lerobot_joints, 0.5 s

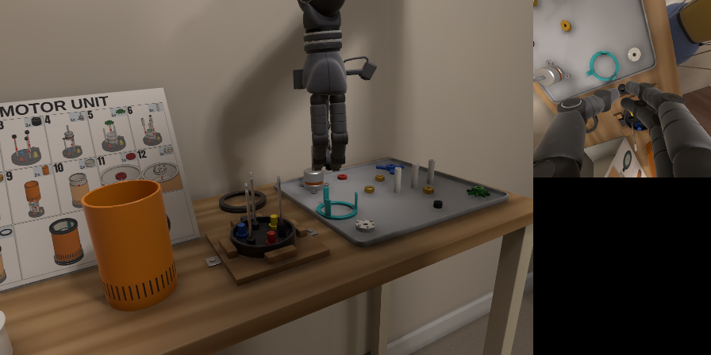R joints 93 40 -118 131 -69 -15 44, 513 -181 134, -1 -1 -100, -70 72 0, 5, tips 0 -16 176, 15 14 178, -15 8 177. Torso joints 899. Base. Camera 163 308 307, 68 -66 -32, -71 -70 -7
{"j1.pos": 93.4, "j2.pos": 39.8, "j3.pos": -118.3, "j4.pos": 131.3, "j5.pos": -68.8, "j6.pos": -14.6, "j7.pos": 43.9, "grip.pos": 3, "thumb_x.pos": 0.0, "thumb_y.pos": -15.8, "thumb_z.pos": 176.2, "index_x.pos": 15.2, "index_y.pos": 14.4, "index_z.pos": 178.4, "middle_x.pos": -15.2, "middle_y.pos": 8.5, "middle_z.pos": 177.1, "t1.pos": 899.5, "forward.pos": 0.0, "left.pos": 0.0, "turn_left.pos": 0.0}

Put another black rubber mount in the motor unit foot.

{"j1.pos": 94.7, "j2.pos": 29.0, "j3.pos": -113.0, "j4.pos": 127.3, "j5.pos": -71.4, "j6.pos": -8.8, "j7.pos": 73.5, "grip.pos": 0, "thumb_x.pos": 0.0, "thumb_y.pos": -13.1, "thumb_z.pos": 175.3, "index_x.pos": 15.2, "index_y.pos": 10.2, "index_z.pos": 177.4, "middle_x.pos": -15.2, "middle_y.pos": 8.8, "middle_z.pos": 177.7, "t1.pos": 898.1, "forward.pos": 0.0, "left.pos": 0.0, "turn_left.pos": 0.0}
